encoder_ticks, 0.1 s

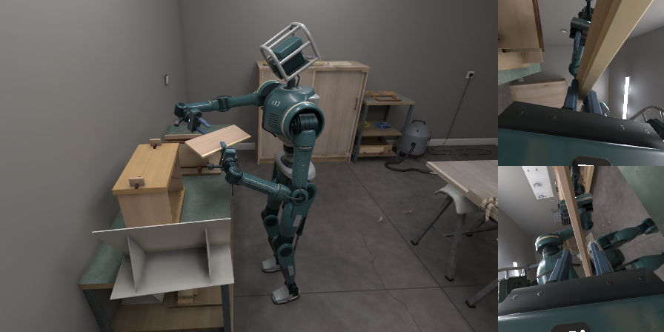R joints 71 36 -67 77 145 -92 4, 430 -74 332, -57 76 -30, 23 -20 -95, 38. L joints 2 12 -6 115 110 -70 9, 372 42 293, 8 -97 24, -23 21 95, 12. Torso joints 504. Base. Camera 522 1214 840, -20 -85 -49, -97 23 0
2858,2460,1282,2929,3701,1001,2089,38,2068,2189,1982,3354,3300,1253,2153,12,504,0,0,2048

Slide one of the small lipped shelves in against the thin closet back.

2871,2461,1280,2901,3708,975,2081,38,2067,2188,1983,3354,3302,1253,2152,0,503,0,0,2048
